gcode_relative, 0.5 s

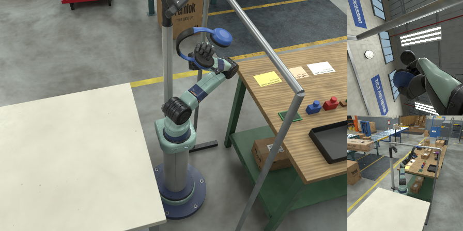R 207 49 1470, 83 -48 29, -3 48 88, 28, tips 14 21 124, 22 64 125, 4 65 125, -13 67 121, -28 62 109. Camera 1057 -311 2244, -62 17 -77, 27 96 0

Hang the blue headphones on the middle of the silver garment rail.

G91 G1 X-28.5 Y55.2 Z50.8 A-11.5 B-5.0 C9.6 S13.1
M100 (index) 0.9 0.9 0.8
M100 (little) 0.3 1.3 -0.1
